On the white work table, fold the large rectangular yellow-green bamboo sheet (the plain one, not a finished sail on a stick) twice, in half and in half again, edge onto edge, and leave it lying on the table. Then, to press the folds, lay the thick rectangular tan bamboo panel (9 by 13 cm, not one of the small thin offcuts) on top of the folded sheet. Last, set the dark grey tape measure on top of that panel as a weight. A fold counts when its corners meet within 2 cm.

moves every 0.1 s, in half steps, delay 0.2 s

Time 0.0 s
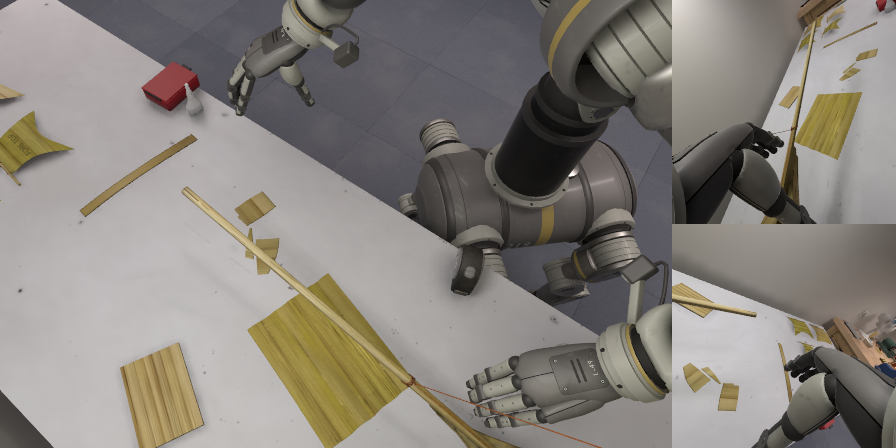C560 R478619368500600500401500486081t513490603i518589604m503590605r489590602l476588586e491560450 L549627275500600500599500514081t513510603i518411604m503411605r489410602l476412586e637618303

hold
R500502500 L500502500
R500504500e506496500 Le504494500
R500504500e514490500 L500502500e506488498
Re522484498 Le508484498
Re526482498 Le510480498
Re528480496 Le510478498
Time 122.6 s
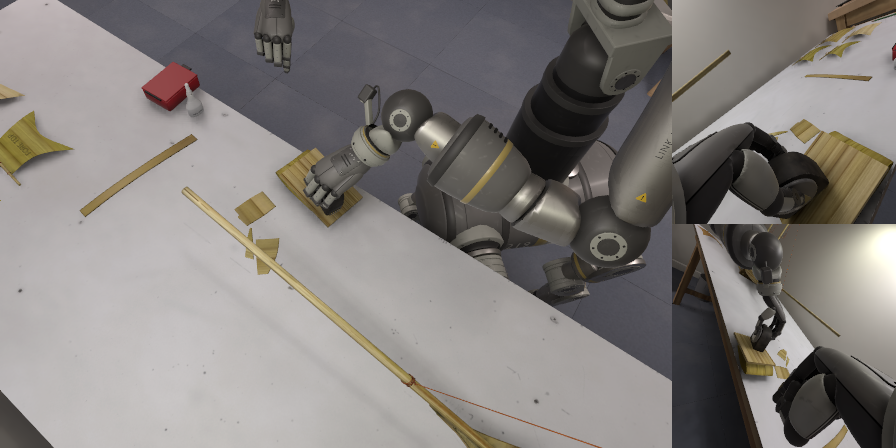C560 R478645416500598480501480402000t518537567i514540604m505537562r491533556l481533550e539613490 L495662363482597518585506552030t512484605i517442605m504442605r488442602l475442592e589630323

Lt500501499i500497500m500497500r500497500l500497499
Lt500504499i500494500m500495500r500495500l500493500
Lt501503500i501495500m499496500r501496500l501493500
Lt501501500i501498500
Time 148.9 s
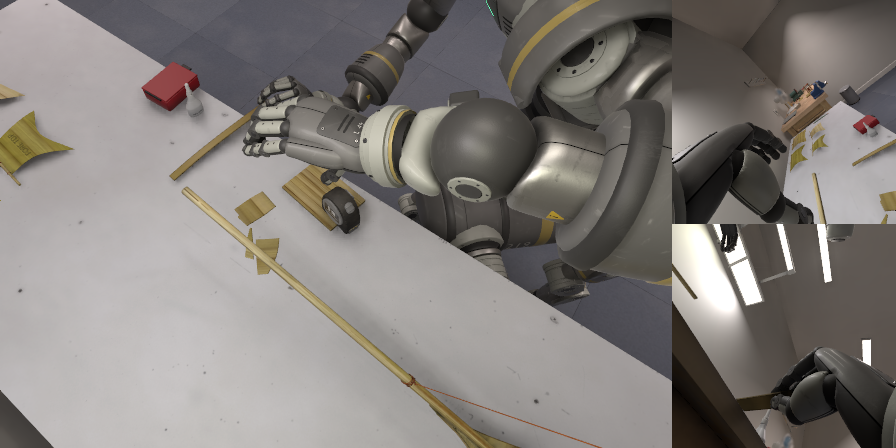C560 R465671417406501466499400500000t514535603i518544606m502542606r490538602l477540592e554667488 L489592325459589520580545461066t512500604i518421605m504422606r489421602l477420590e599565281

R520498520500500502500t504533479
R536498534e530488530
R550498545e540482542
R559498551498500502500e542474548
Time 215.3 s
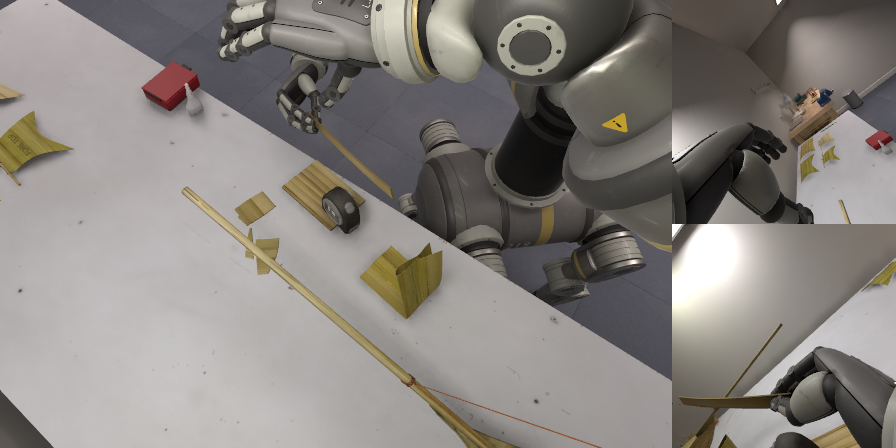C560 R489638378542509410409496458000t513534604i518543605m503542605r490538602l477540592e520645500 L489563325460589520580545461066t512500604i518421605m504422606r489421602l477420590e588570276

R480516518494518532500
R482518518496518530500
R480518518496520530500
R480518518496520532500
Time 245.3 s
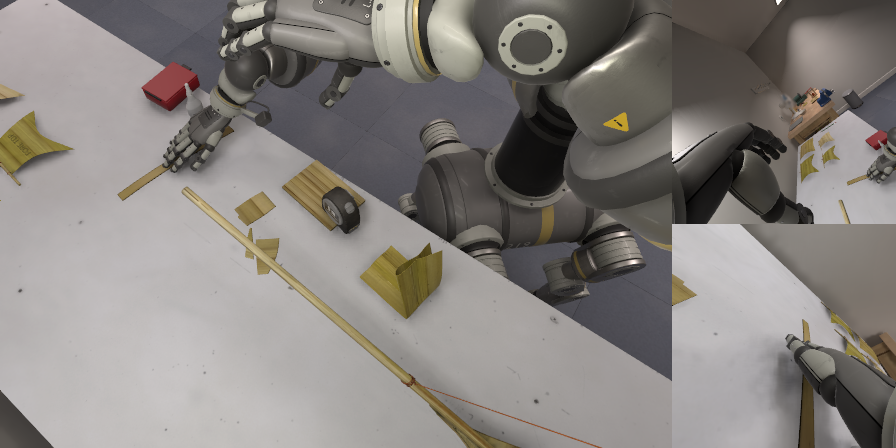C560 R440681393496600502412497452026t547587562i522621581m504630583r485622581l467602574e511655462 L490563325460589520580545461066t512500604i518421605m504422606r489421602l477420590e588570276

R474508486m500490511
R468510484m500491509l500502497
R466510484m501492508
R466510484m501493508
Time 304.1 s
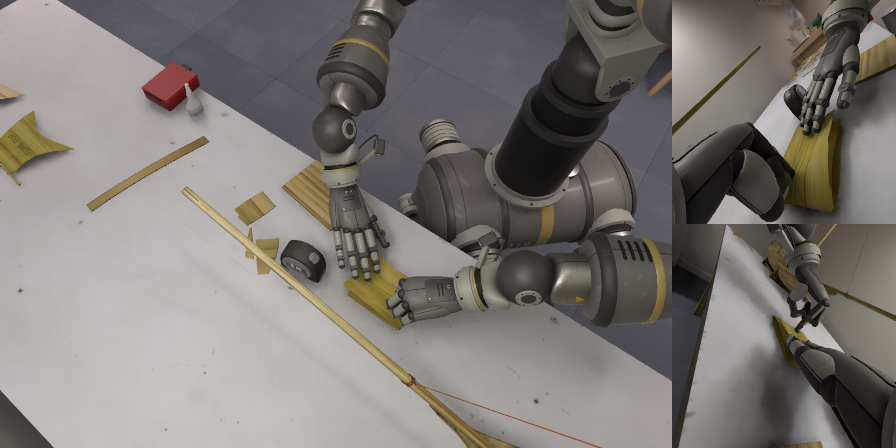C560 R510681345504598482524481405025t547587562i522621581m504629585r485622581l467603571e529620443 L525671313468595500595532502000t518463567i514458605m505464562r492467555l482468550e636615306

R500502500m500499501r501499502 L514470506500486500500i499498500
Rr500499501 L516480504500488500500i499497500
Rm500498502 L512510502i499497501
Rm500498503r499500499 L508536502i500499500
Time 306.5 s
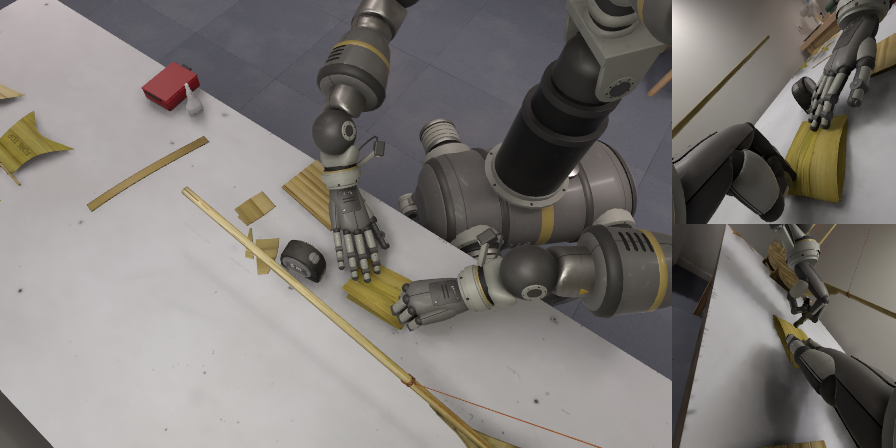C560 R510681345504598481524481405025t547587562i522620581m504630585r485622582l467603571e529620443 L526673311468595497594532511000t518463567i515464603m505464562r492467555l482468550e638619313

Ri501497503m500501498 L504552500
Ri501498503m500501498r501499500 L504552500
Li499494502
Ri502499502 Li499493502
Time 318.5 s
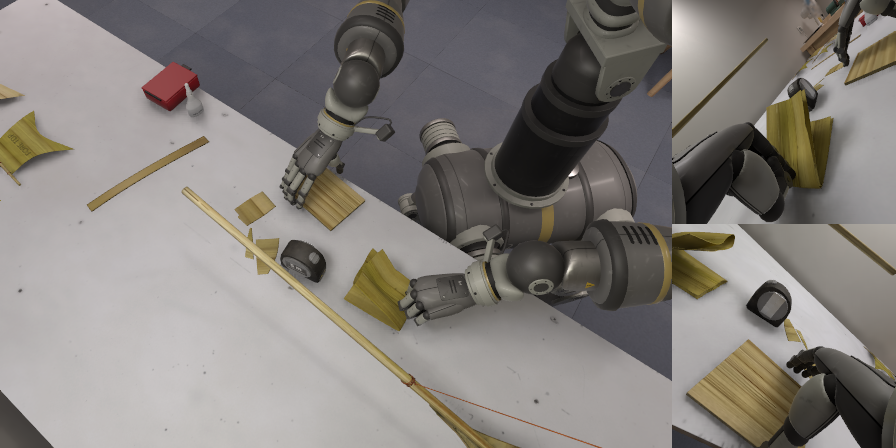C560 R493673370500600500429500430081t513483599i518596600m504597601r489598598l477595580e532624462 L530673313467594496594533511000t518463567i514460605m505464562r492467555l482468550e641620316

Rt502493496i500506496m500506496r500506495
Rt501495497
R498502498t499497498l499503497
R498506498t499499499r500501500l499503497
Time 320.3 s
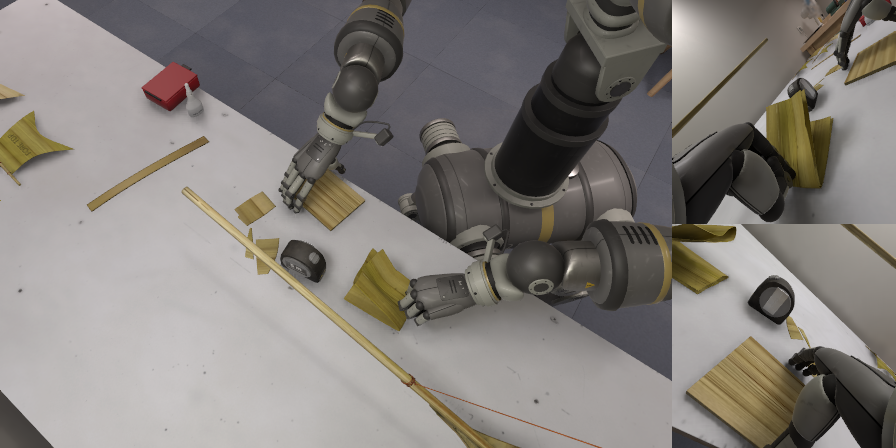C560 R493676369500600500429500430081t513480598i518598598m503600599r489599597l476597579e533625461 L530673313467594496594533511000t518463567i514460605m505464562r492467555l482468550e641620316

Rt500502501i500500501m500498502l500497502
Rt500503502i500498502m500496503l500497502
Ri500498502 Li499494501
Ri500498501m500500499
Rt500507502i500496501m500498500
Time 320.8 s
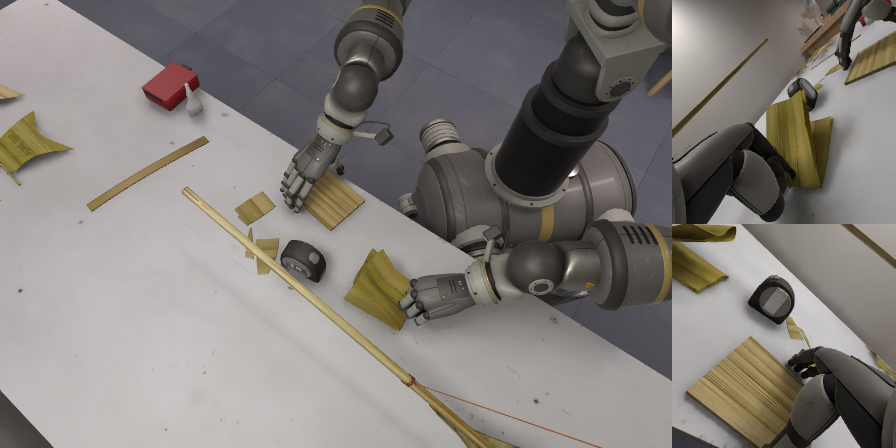C560 R493675369500600500429500430081t513483600i518596600m503598601r490596599l476593582e533625461 L530673313467594496594533511000t518463567i514460605m505464562r492467555l482468550e641620316

Rt500508503i500495502m500497501r500496502l500497503 Li499493502
Rt500511503i500494502m500496501
Rt500510503i500495502m500497501r500497502
Rt500509502i500496501m500497501r500498501l500498502 Li499495501
Rt500509502
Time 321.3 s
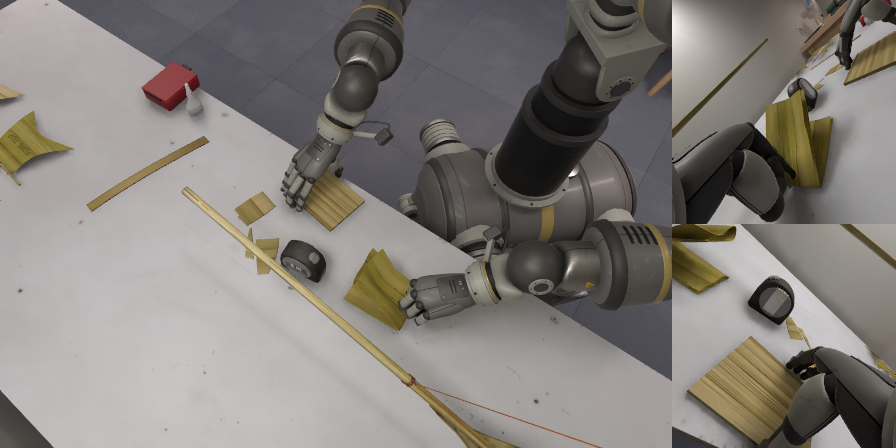C560 R493675369500600500428500430081t512490602i518591602m503595601r490592601l476590584e533625461 L530673313467594496594533511000t518463567i514459605m505464562r492467555l482468550e641620316

Rt500510502i500496501r500498501l500498501
Rm500497501
hold
hold
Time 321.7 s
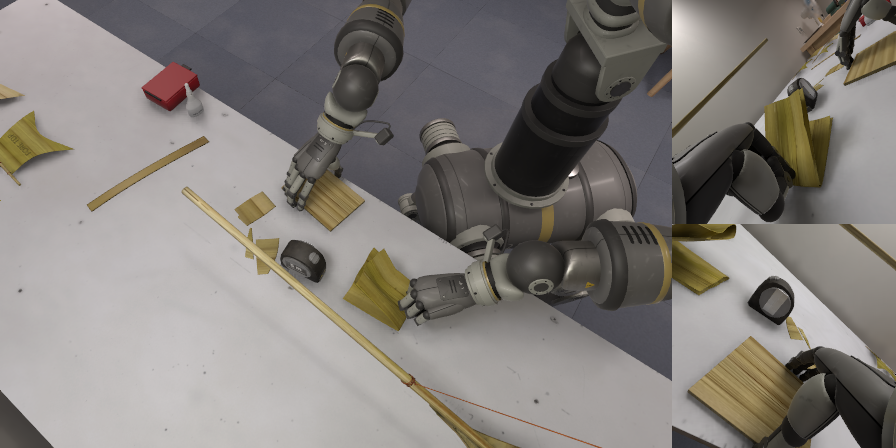C560 R493675370500600500429500430081t512490602i518590602m503594602r490591602l477586587e533625461 L530673313467594496594533511000t518463567i514460605m505464562r492467555l482468550e641620316

Rt500511502
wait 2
R498502500m500497501 Li499494502
R498498498
R496494496i500496502m500498501r500498501
R496490496t500509502i500494502m500499501r500497501
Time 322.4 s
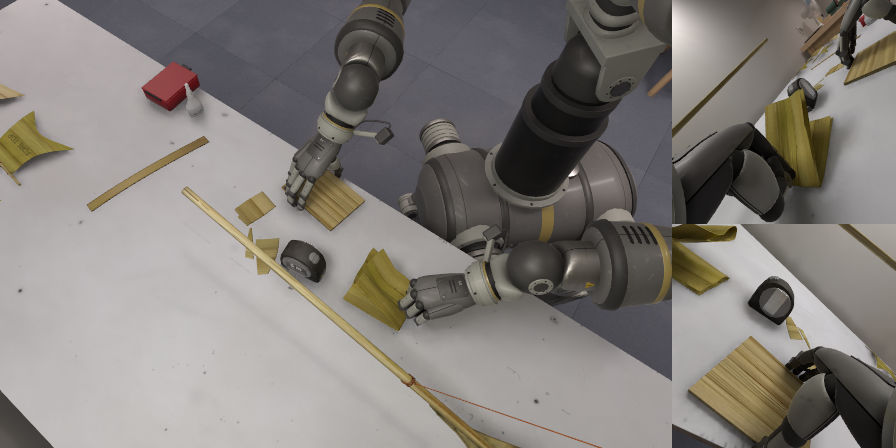C560 R493675370500600500428500430081t513492603i518591602m503592602r490591602l477585587e533625461 L530673313467594496594533511000t518463567i514459605m505464562r492467555l482468550e641620316

R496488492m500498501r500496501l500502499
R496488488i500493502
R496488488 Li499495501
R496490490t500510502r500498501
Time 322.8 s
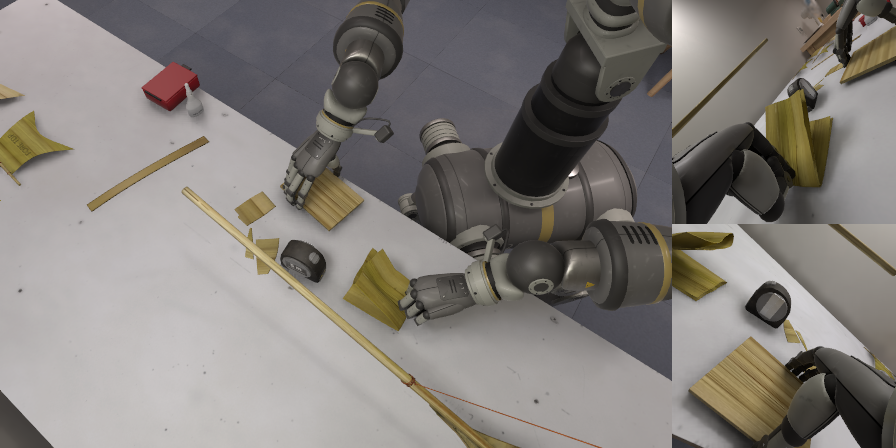C560 R492672368500600500428500430081t513491603i518590603m503591603r490590602l477586587e532624460 L530673313467594496594533511000t518463567i514459605m505464562r492467555l482468550e641620316

R496494492r500497501
Rr500498501 Li499494502
Rr500497501
hold
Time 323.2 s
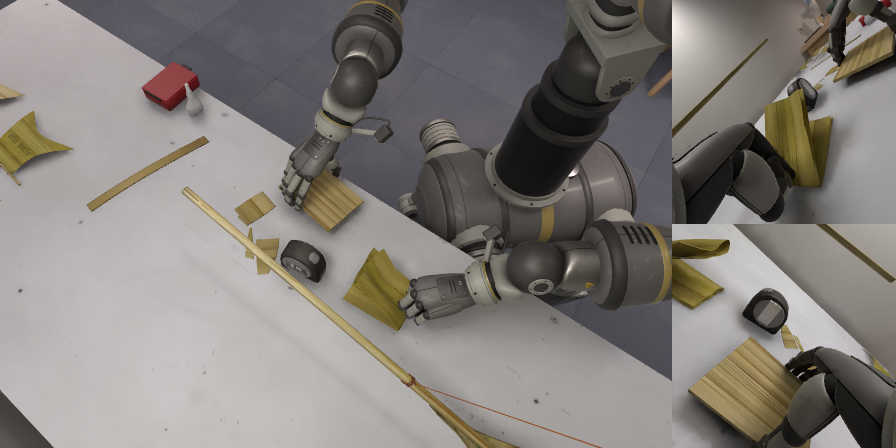C560 R492671367500600500429500430081t513491603i518590603m503591603r489590602l477587586e531624459 L530673313467594496594533511000t518463567i514459605m505464562r492467555l482468550e641620316

Li499495501
R500500498
R502492492 Li499496501
R504480482500496500500
R510464470500494500500
R514452460500492500500
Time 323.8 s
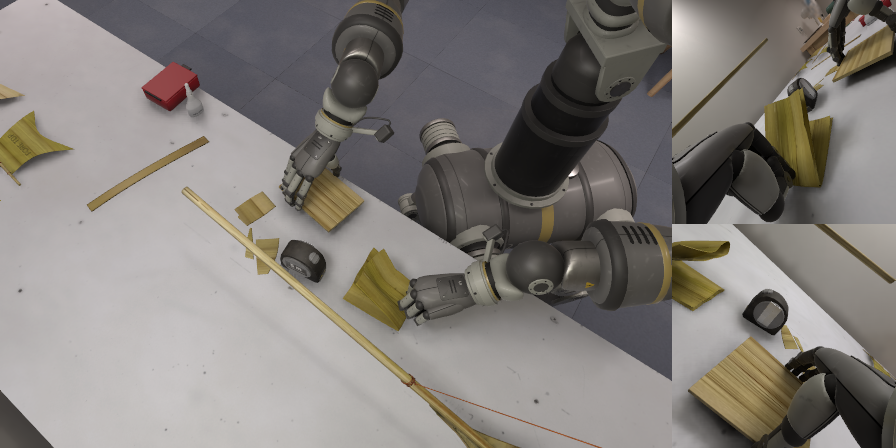C560 R492669366500600500429500430081t513491603i518590603m503591603r489590602l477587586e531623458 L530673313467594496594533511000t518463567i514460605m505464562r492467555l482468550e641620316

R516446454500492500500 Li499494502
R515450450502492500500e480478460
R515458444502490502500
R515466440502488504500 Li499495501
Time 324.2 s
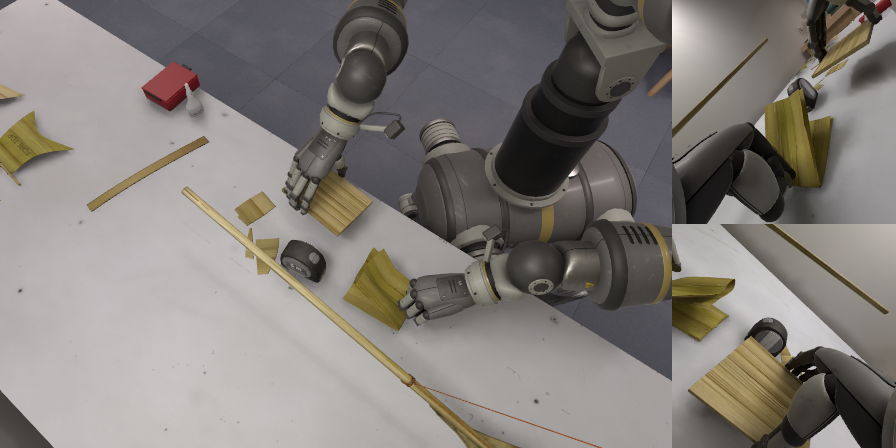C560 R496657356499600500434500425081t513492603i518590603m503591603r489590602l477587586e527620451 L530673313467594496594533511000t518463567i514459605m505464562r492467555l482468550e641620316

R517470438504488504500l500499500
R517472434504488504500t499510502e485466440
R519480434504488506500e477452444 Li499496501
R519486440504490506500e477446446 Li499496502
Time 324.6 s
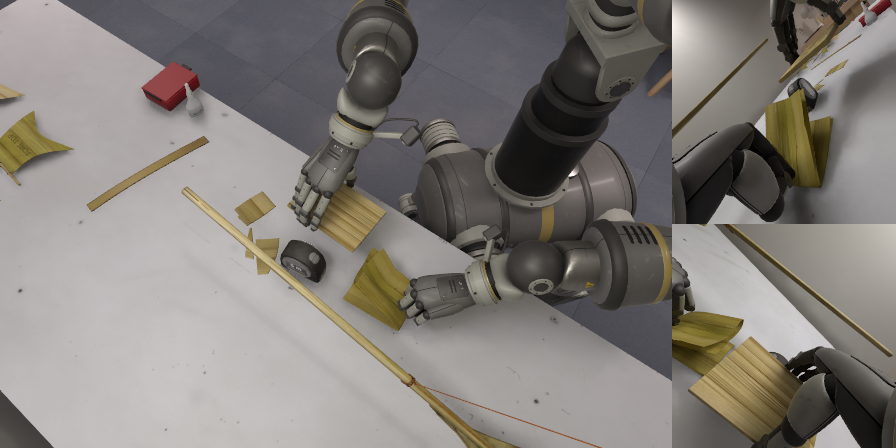C560 R500650344497600502440500420081t513491603i518590603m503591603r489590602l477586587e525614438 L530673313467594496594533511000t518463567i514459605m505464562r492467555l482468550e641620316

R521494446504492506500e485452448
R521502450506492508500e495462450
R520512456506494508500e506480454 Li500497501
R516518466506496508500e514494462 Li500498501
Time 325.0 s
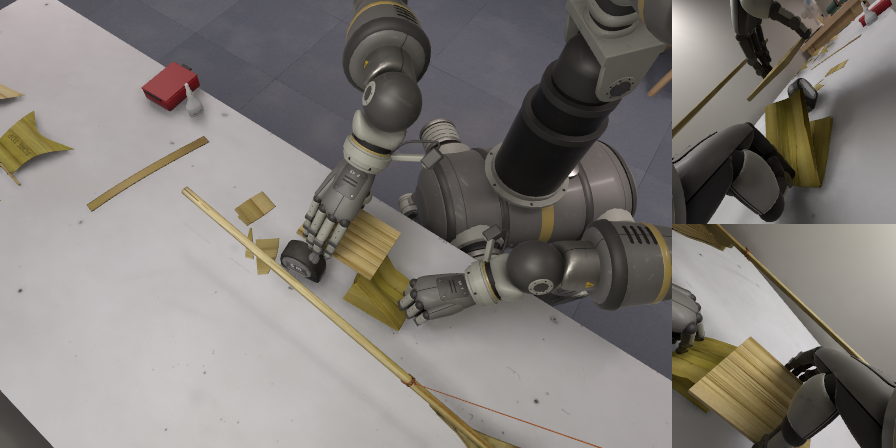C560 R504648332491599505446500416081t512491603i518590603m503591603r489590602l477586586e521604427 L530673313467594496594533511000t518463567i514459605m505464562r492467555l482468550e641620316

R508526480506498508500e516502474
R502532492506500510500t500511502i499494502r501497501
R500534498504500510500e518518490
R500534498504500510500e518520492
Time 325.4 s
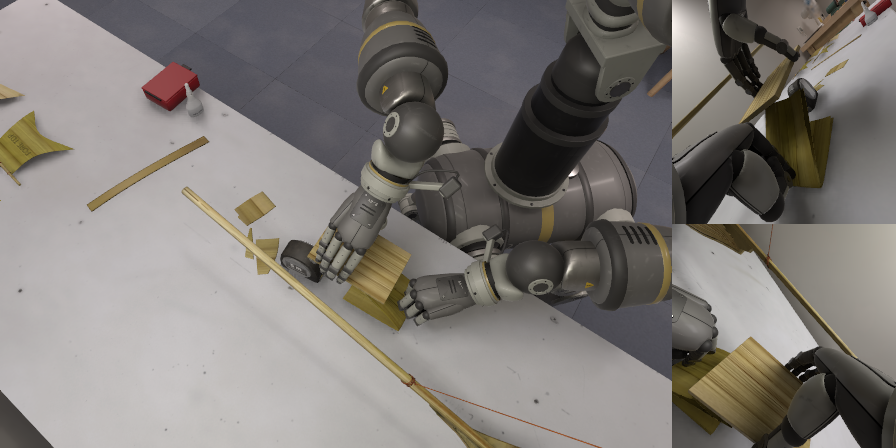C560 R507652326484598510448500415081t512491603i518590603m503591603r489590602l477586586e525603420 L530673313467594496594533511000t518463567i514460605m505464562r492467555l482468550e641620316

R500530498506500508500i500493502
R500526498506500506500t500513503i500489504m500494502r500498500l500498502
R500516498502500504500t500509503i500491503m500495502l500496503
Rt500507503i500493503m500496502 Li499498500
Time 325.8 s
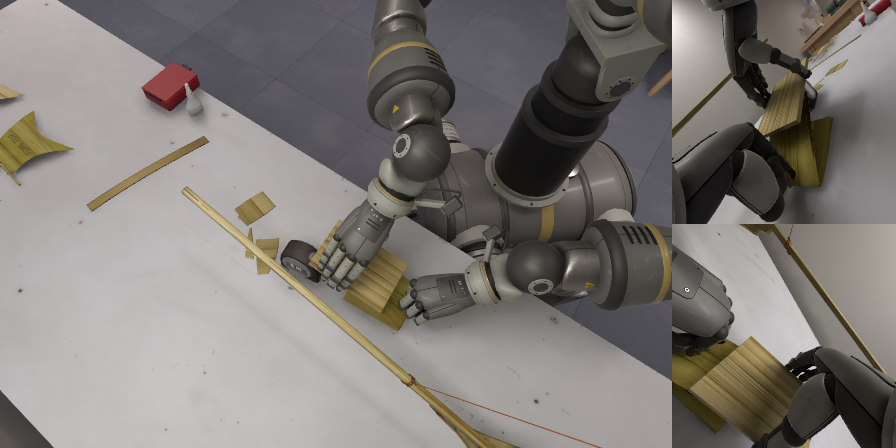C560 R507658326477596514448500415081t512492603i517590603m503591603r490590602l477586586e528606418 L530673313467594496594533511000t518463567i514459605m505464562r492467555l482468550e641620316

Rt500506502i500495502m500498501
Rt500508502i500496501m500497501l500504498
Rt500494498i500504499m500501500
hold
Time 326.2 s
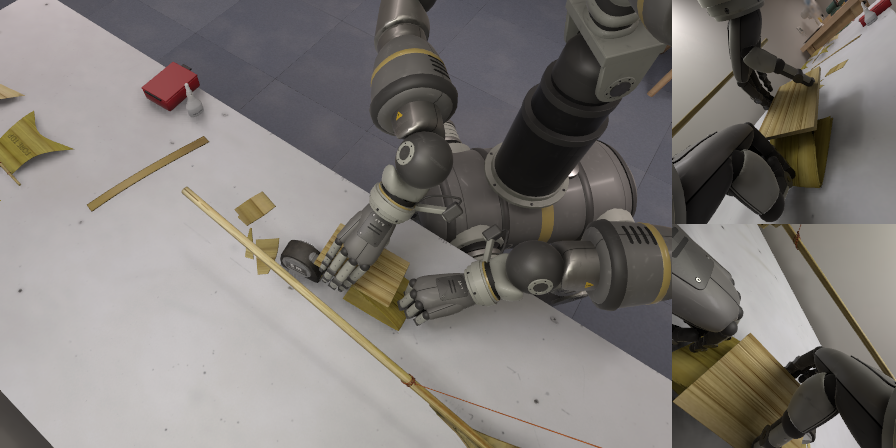C560 R508660326476596514448500415075t512497605i517583606m503587605r490589602l477583588e528607418 L529673313467594496594533511000t518463567i514459604m505464562r492467555l482468550e641620316

Rt501492498
Rt501495499 Li500499500
Rt501497499 Li499500500
Li500501500
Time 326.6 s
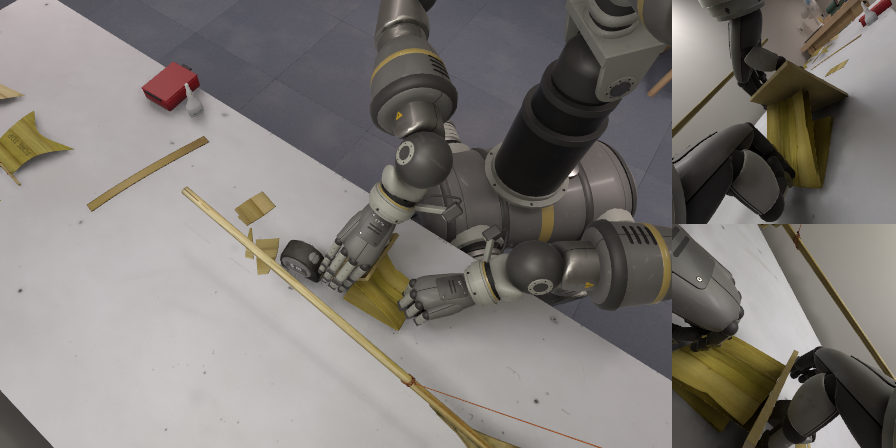C560 R508660326476596514448500415081t512490603i517587605m503588605r490589602l476587586e528607418 L529673313467594496594533511000t518463567i514459604m505464562r492467555l482468550e641620316

Rt501499500
Rt501500500 Li501504499
R494496502t501501501 Li501506498
R492490504 Li501507497
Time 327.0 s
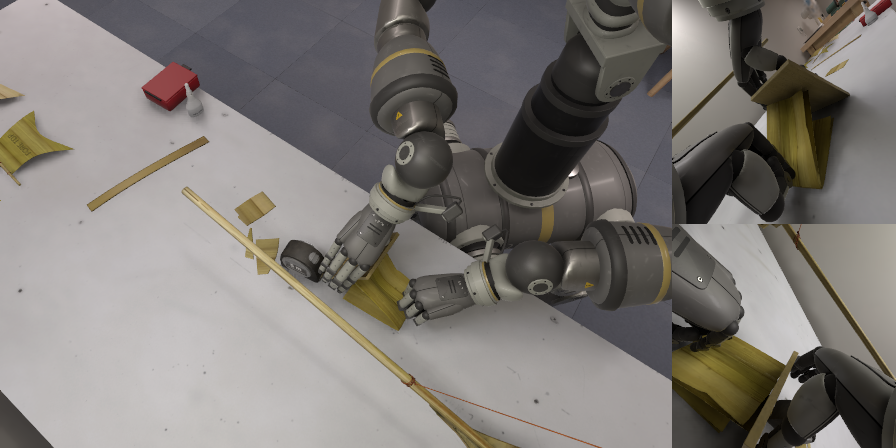C560 R508660326476596514448500415081t512489603i517588605m503588605r490589602l476587586e528607418 L529673313467594496594533511000t518463567i515460604m505464562r492467555l482468550e641620316

R492492502 Li501508496
Rt500501500
Li502508496
L500502500500500500500i502509496
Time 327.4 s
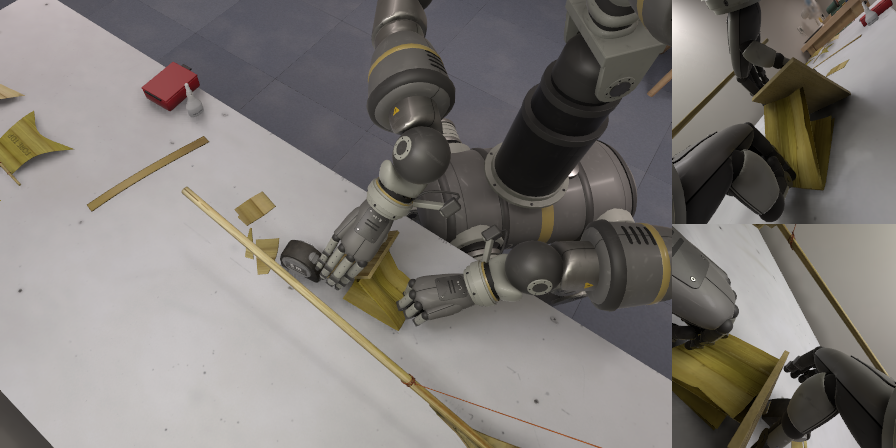C560 R506658326476596514448500415081t513490603i517588605m503588605r490589602l476587586e527606419 L529673313467594496594534511000t518463567i515462603m505464562r492467555l482468550e641620315

hold
L500506500i501507497
hold
L502506500
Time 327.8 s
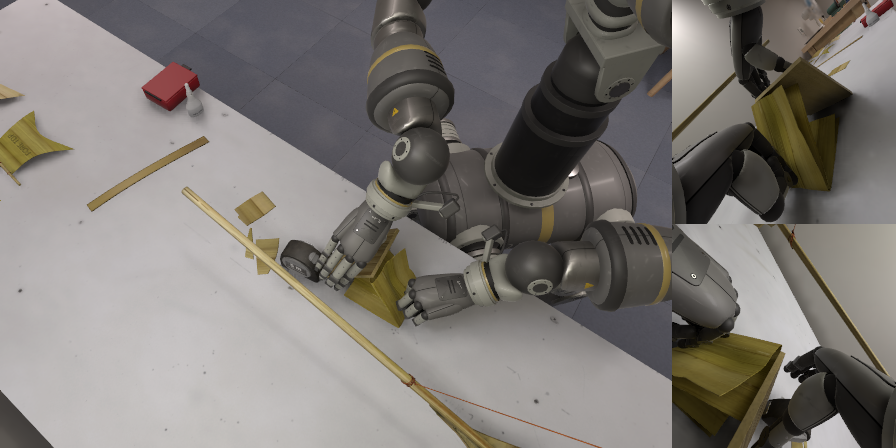C560 R506658326476596514448500415081t513490603i517588605m503588605r490589602l476587586e527606419 L529672313466594496593534511000t518463567i516469600m505464562r492467555l482468550e641620315

Li501504498
R500504500
R498504502 Li501503498
R492494504500498498500
R484482508498498496500t500502501i500499500m500499500r500499500l500499501 Li500502499
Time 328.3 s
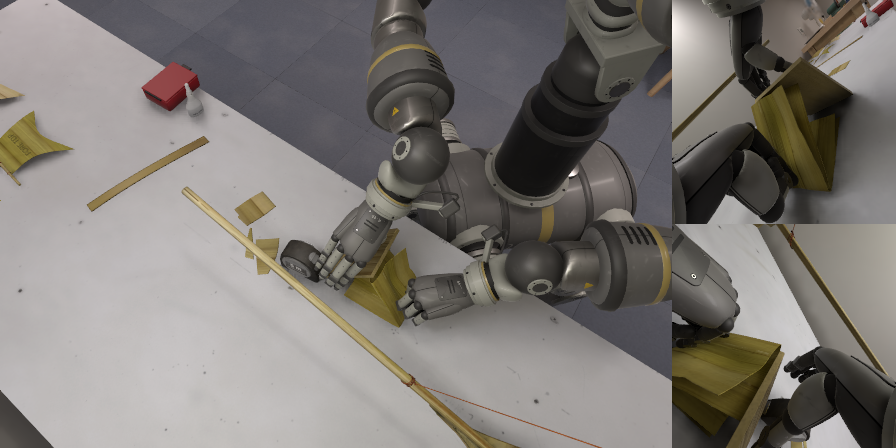C560 R506658326476596514448500415081t513490603i517588605m503588605r490589602l476587586e527606419 L529672313466594496593534511000t518463568i516469600m505464562r492467555l482468550e641620315

R468482512494496490500t500506502i500495501m500495500r500496500l500497502 Li500499500
R456488512488494484500t500505501i500496500r500495500
R444492513482494478500t500504500m500495500r500496500l500497502e474490536 Li500501499
R440494513480494476500t500502500m500497500r500497500e470476532 Li499498501
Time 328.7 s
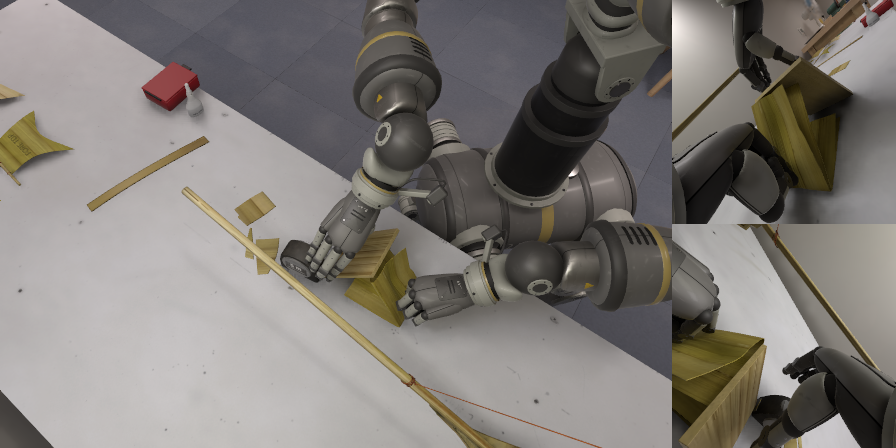C560 R499654329485599507451499413073t513496605i517580607m503584605r490584602l476584588e523605424 L529672313466594496593534511000t518463567i516469600m505464562r492467555l482468550e641620315

R448504511484496480500e480480522
R460516506488496488500i501506498m500499500
R476530504494498494500t500508501i500503499m500498500
R490536502t499500500i500507498m500499500 Li499498501
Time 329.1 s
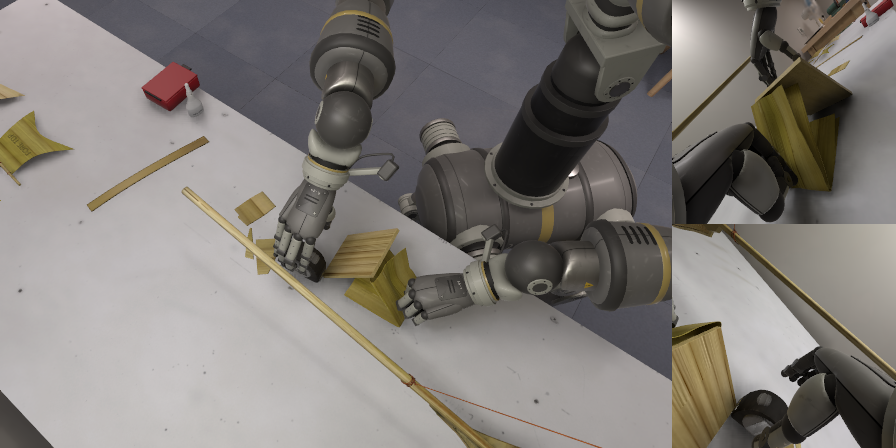C560 R489656330497600496454495412071t513497605i517580607m503582605r490582602l476582589e519602428 L529672313466594496593534511000t518463567i516469600m505464562r492467555l482468550e641620315

R500536500i500502499m500501500
R500534500i500502499m500501500 Li499497501
R500532500t500498499i500500499
R500526498i500502499 Li499497502
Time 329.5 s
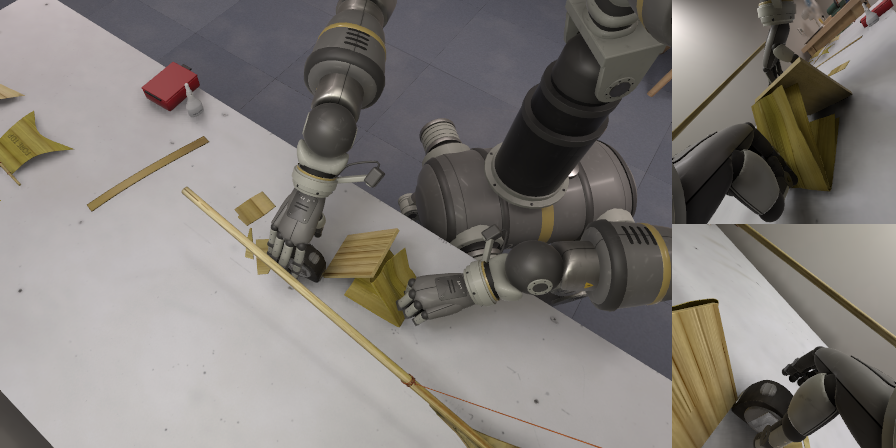C560 R488663331497600495454495412071t512498605i517580607m503581605r490582602l476582589e522604427 L529672313466594496593534511000t518463567i516469600m505464562r492467555l482468550e641620315

R500514498i501503498
R500506500t500501500i501505498l500501499
Rt501513501i500501500m500496500l500501500
Rt501500500i500507498m500500499
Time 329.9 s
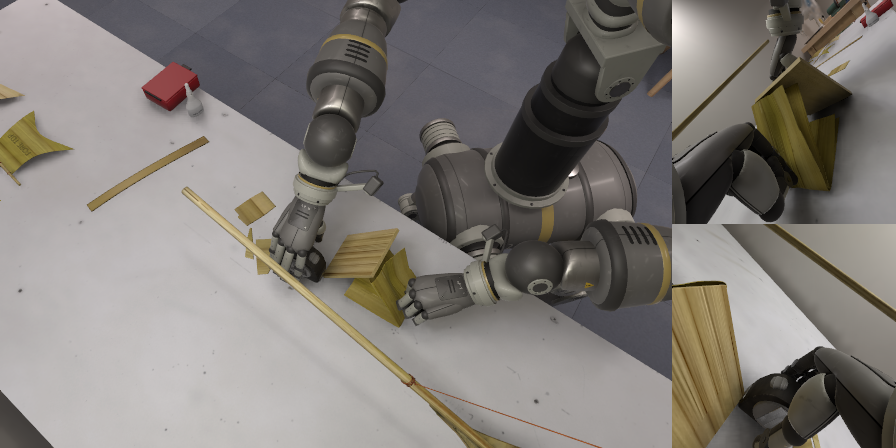C560 R488666330497600495454495412070t512498604i518579607m503581605r490582602l476582588e523606426 L529672313466594496593534511000t518463567i516468601m505464562r492467555l482468550e641620315

Rt500499500i500504498m500499500r499498500l500502499
Rt500499499i500499498m500497500r499495500l500499501 L498506498i499497501
Rt500505500i500495499m500493501r500491500l500496502 L498508500
Rt500509500i500494499m500490500r500490500 L498510500i498496502
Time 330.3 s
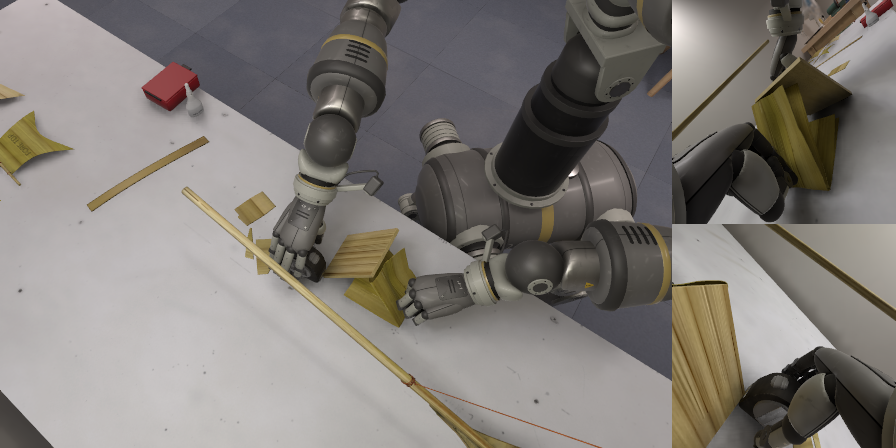C560 R488666331497600495454495412065t513501605i517580607m503578605r489579602l476583588e523606426 L529672313466594496593534511000t518463567i516469601m505464562r492467555l482468550e641620315

Rt500511500i500494499m500489500r500489500l501495502 L498510502i498495502
Rt500511500i500492500m500489500r500489500l501494502 L496512502i498494502
Rt500510500i500490500m500489500r500489500l500492502
Rt500510500i500489500m500489500r500489500l500490501 L498514502i498494503
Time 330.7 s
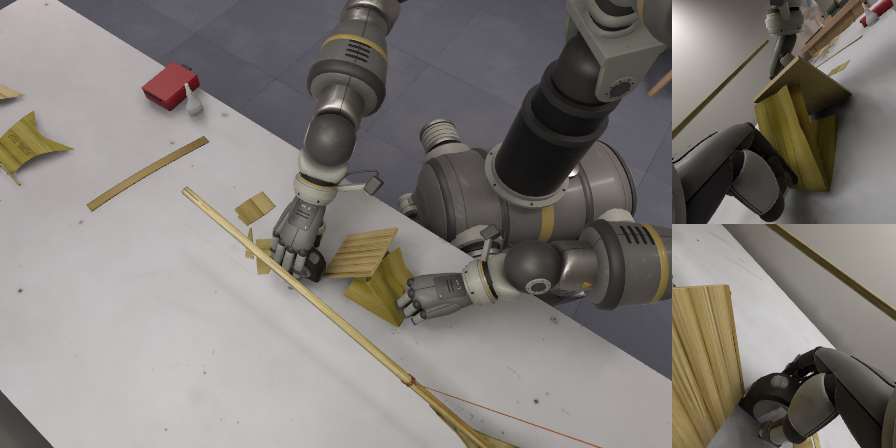C560 R488666331497600495454495412046t513511605i517572605m503567605r489567602l477577591e523606426 L528673313466594496593534511000t518463567i516468600m505464562r492467555l482468550e640620316

Rt500509500i500489500m500489500r500489500l500490500 L498514502
Rt500510500i500489500m500501500r500494500l500490500 Li498495503
Rt500501499i500493500m500498499r500499499l500490500
Rt500514496i500496499m500495498r500497499l500491500
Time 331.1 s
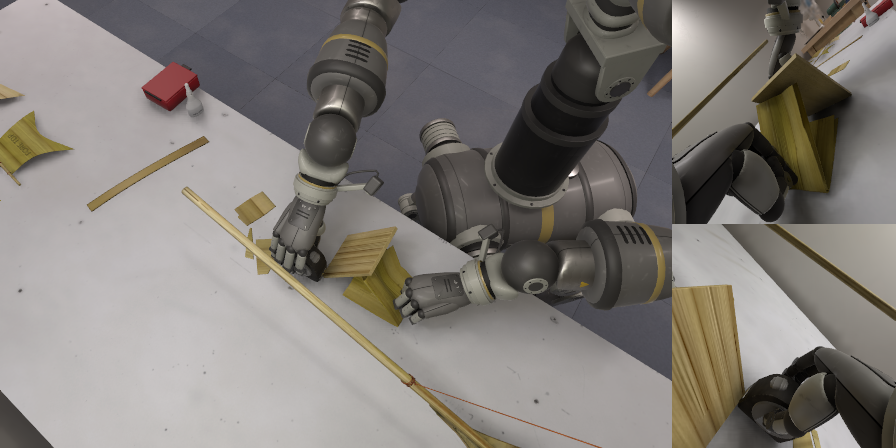C560 R488666331497600495454495412029t513518605i517560606m503558606r489557603l477565592e523606426 L528673313466594496593534511000t518463567i516468601m505464562r492467555l482468550e640621316

Rt501525491i500489496m500491497r501495498
Rt503533487i500486495m500490497
Rl500498500 L500514500i498494503
Rt502532487i500484495m501489496
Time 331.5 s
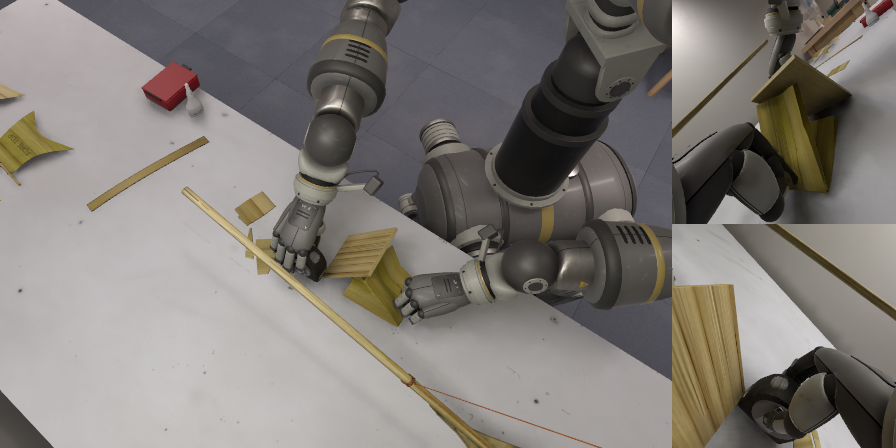C560 R488666331497600496454495412026t514520604i517559605m503558605r489557602l477557592e523606426 L528673313466594496593534511000t518463567i516468601m505464562r492467555l482468550e640621316

Rt501531488i499483495l501498500
Rt500531488l501498500 Li498493503
hold
R498500500
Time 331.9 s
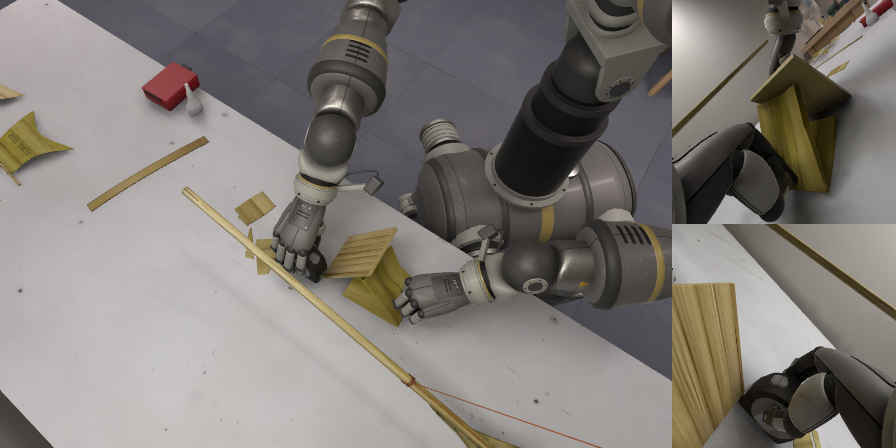C560 R488666331497600495454495412026t515520604i517559605m503558605r490557602l477556592e523606426 L528673313466594496593534511000t518463567i516468601m505464562r492467555l482468550e640621316

R494494502 Li498492503
R490486504
R486478508t499531488l500498499 Li497491504
R484476514
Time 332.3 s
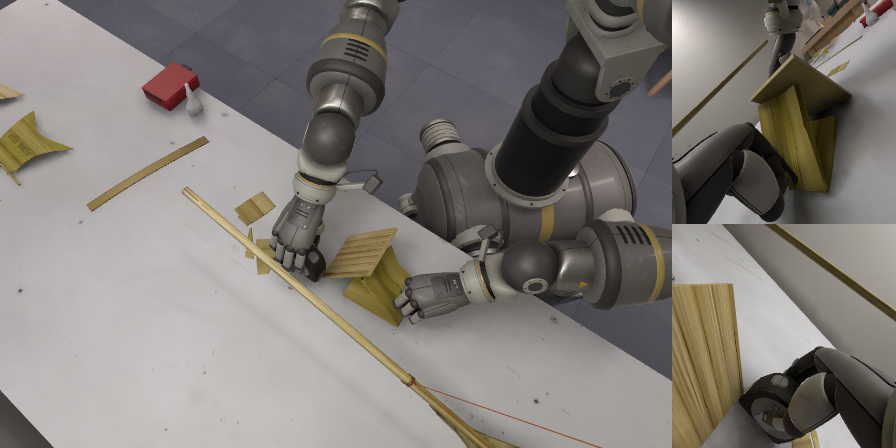C560 R487665331497600496453495412026t515520604i517559605m503558605r490557602l477555592e522605427 L528673313466594496593534511000t518463567i516468600m505464562r492467555l482468550e640621316

R484478530500504500500
R484484546500508500500e479496552 Li498493502
R489488560500510498500t498531487l501499500 Li498493502
R495492568500510498500
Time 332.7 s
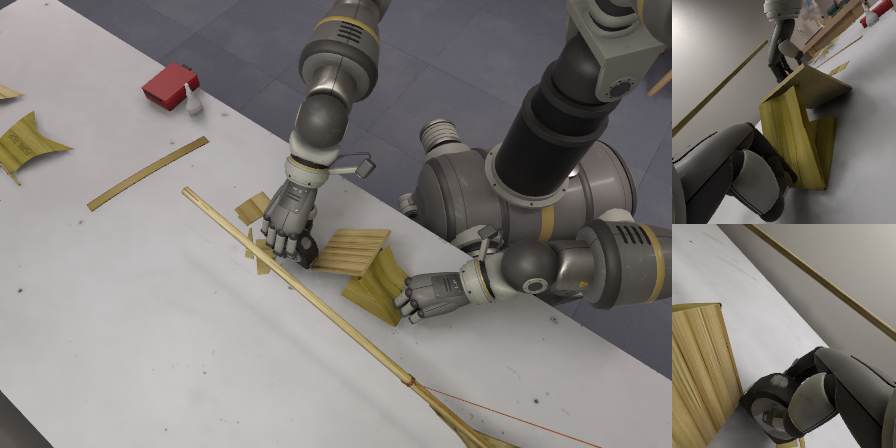C560 R484660339497600495450495414026t515520604i517559605m503558605r490557602l477555591e519604434 L527673314466594496593534511000t518463567i516466602m505464562r492467555l482468550e640621316

R505496568500510500500
R515502568500510500500 Li498494503
R523506566500510500500 Li498495502
R527508562500508500500 Li498496502
